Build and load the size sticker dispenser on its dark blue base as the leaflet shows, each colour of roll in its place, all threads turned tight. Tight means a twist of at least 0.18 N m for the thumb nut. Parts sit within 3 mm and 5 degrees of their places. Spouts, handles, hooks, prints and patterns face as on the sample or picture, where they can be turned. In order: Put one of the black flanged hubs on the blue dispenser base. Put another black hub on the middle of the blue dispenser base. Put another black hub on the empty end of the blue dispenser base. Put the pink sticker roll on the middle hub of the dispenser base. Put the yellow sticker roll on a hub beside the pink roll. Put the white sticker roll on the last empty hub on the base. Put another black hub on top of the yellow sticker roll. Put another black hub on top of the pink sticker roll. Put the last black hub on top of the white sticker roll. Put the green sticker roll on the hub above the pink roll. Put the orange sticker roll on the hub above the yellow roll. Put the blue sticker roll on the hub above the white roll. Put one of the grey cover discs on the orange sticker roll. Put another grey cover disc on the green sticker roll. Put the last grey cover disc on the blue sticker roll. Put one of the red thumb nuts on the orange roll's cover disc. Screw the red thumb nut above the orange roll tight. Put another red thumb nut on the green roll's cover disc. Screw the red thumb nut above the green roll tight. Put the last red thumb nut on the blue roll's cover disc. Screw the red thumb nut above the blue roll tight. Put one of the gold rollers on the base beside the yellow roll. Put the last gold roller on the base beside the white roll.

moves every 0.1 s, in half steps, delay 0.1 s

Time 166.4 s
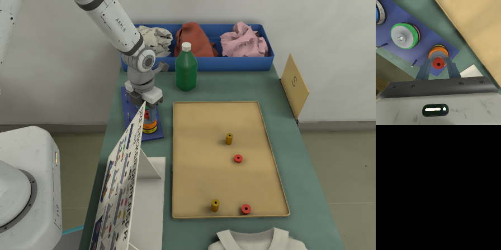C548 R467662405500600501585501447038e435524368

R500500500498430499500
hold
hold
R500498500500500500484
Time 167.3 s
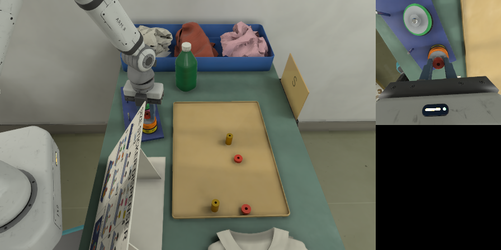C548 R467662405500600500599500485026e435524369

R500500500500508500495
R500500500500544500500
R500500500500584500500
R500500500500606500500
R500500500500610500500
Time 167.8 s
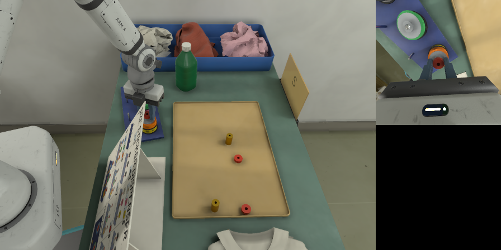C548 R467662405500600500594500466026e435524369

R500500500500612500500
R500500500500612500500
R500500500500612500500
R499500502500610500500
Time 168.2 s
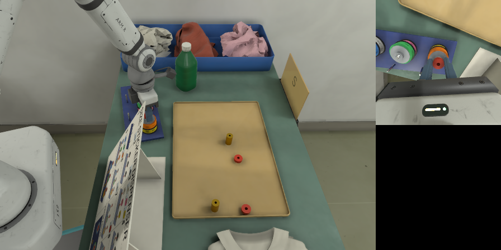C548 R467662405500600500535500406026e435524369

R499500502500610500500
R499500502500612500500
R499500502500612500500
R499500502500612500500
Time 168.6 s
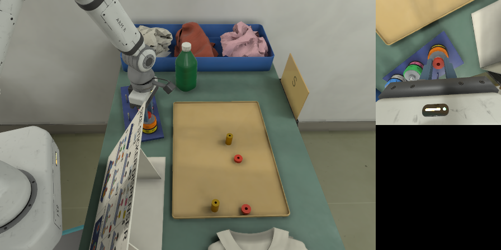C548 R467662405500600501460501408026e435524369

R499500502500612500500
R499500502500612500500
R499502502500610500500
R499502502500610500500
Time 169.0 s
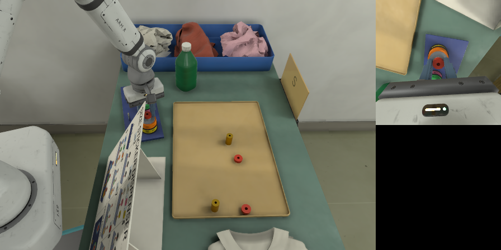C548 R467662405500600501411500454026e435524368

R499502502500612500500
R499502502500604500500
R499502502500568500500
R499502502500528500500
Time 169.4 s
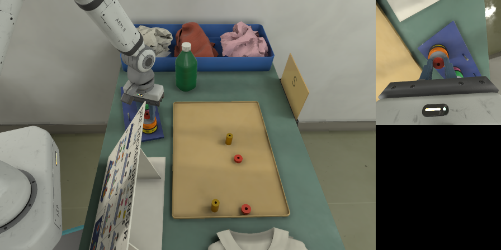C548 R467662405500600501407500537026e435524368

hold
hold
R499500502500500500512
hold
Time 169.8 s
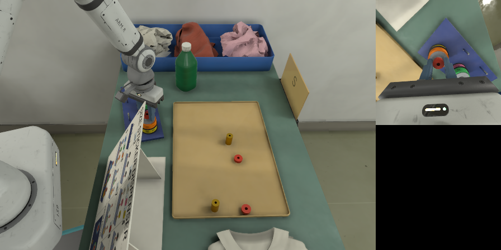C548 R467662405500600501413500549026e435524368

hold
hold
R501500498500492500500
R501500498500456500500
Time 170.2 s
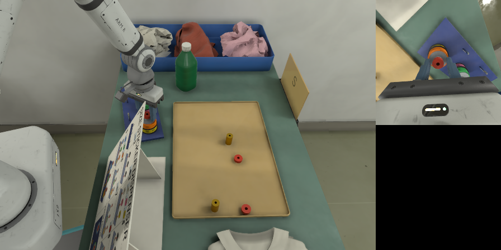C548 R467662405500600501413500549038e435524369

R500500500500416500500
R498500499500394500500
R498500499500390500500
R500500500500388500500
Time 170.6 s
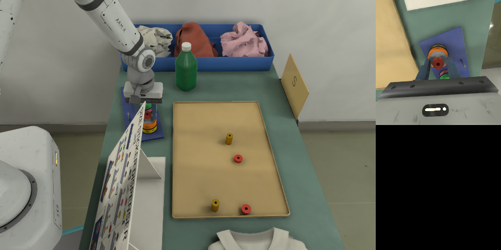C548 R467662405500600501400500494038e435524369

R500500500500388500500
R500500500500388500500
R500500500500390500500
R500498500500390500500
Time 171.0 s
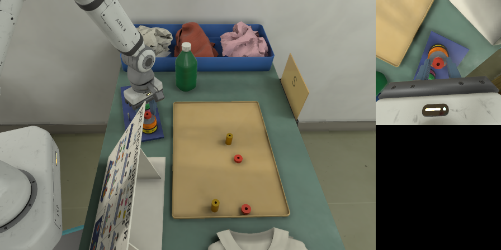C548 R467662405500600501433501426038e435524369

R500500500500388500500
R500500500500388500500
R500500500500388500500
R500498500500390500500
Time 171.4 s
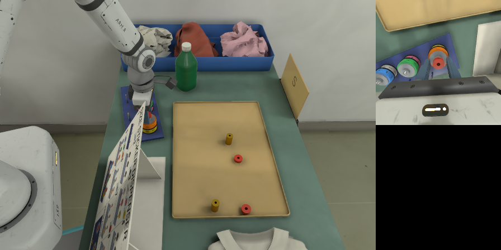C548 R467662405500600501504501400038e435524369

R500498500500390500500
R500500500500388500500
R500500500500388500500
R500500500500388500500
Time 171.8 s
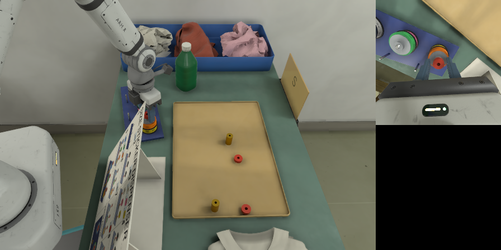C548 R467662405500600501573500432038e435524369

R500500500500396500500
R500500500500432500500
R500500500500472500500
hold
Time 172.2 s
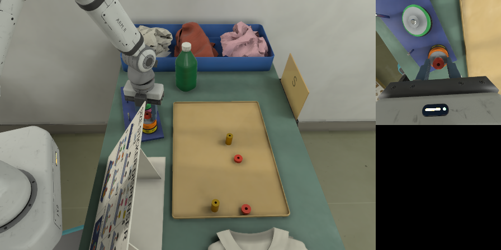C548 R467662405500600500599500484038e435524369

R500500500500500500484
hold
hold
hold
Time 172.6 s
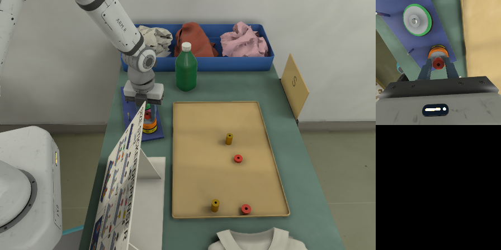C548 R467662405500600500599500484031e435524369

hold
hold
R498498499500508500496
R498498499500544500500
R498498499500582500500
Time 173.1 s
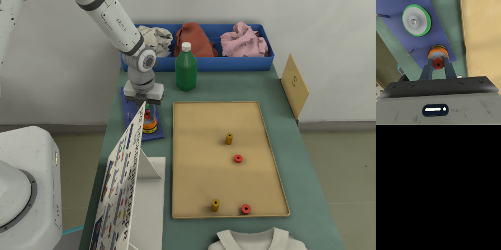C548 R467662405500600500598500483025e435524369

R498498499500606500500
R498498499500612500500
R498500499500612500500
R498500499500612500500
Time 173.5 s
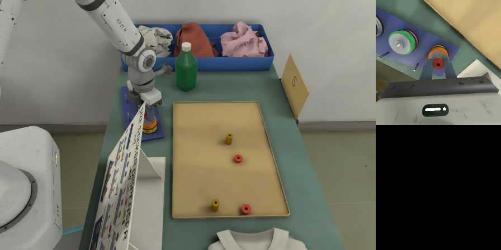C548 R467662405500600501561501420025e435524369

R498500499500612500500
R497500501500612500500
R497500501500612500500
R497500501500612500500
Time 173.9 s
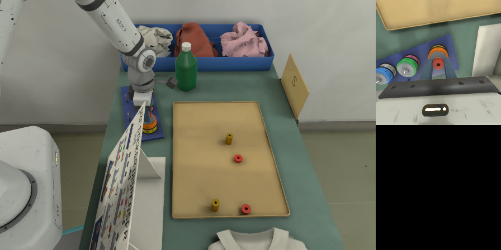C548 R467662405500600501488501401025e435524369

R497500501500612500500
R497500501500612500500
R497500501500612500500
R499500502500612500500
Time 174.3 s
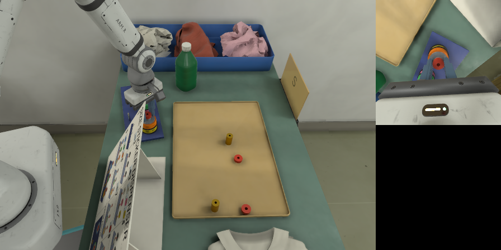C548 R467662405500600501422501438025e435524369

R499500502500614500500
R499500502500614500500
R499500502500612500500
R499500502500604500500
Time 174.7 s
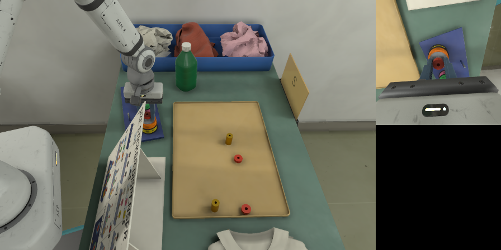C548 R467663405501600501401501511025e435524369

R499500502500568500500
R499500502500530500500
hold
hold
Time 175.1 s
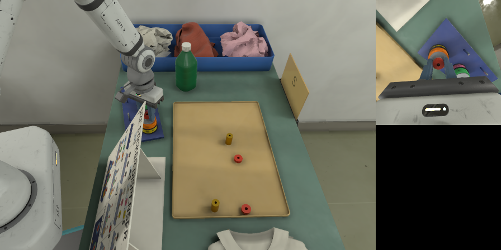C548 R467663405501600501413500549025e435524369

R499500502500500500512
hold
hold
hold
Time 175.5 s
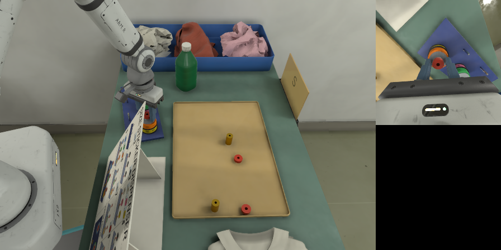C548 R467663405501600501413500549037e435524369

R500498500500492500500
R500498500500454500500
R500500500500412500500
R500500500500388500500
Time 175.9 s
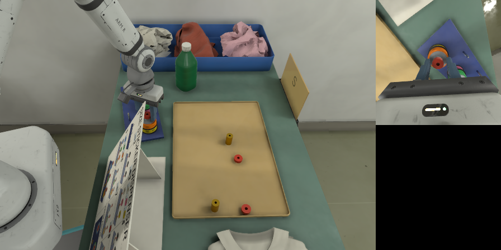C548 R467662405501600501408500539037e435524369

R500500500500384500500
R500500500500384500500
R501500498500384500500
R500500500499382502500
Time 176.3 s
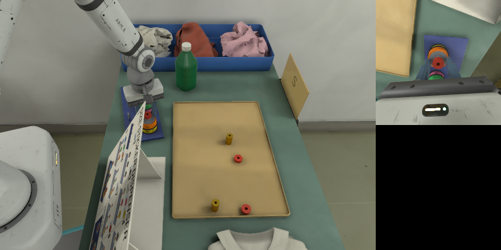C548 R467663405501600501412501453037e435524369

R500498500500382500500
R500500500500384500500
R498500499500392500500
R500500500500428500500
